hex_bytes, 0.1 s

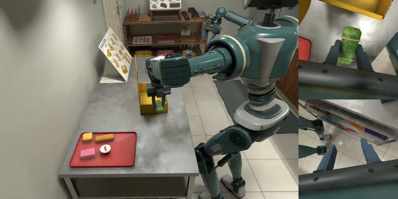R 368 514 1370, -45 83 -34, -59 2 81, 55. L 24 621 812, 0 100 0, 99 0 16, 34. Base. Camera 1533, -2 58 81, 100 4 0

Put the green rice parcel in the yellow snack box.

80080080080080080080291F82380D8017FE80BB48800800800
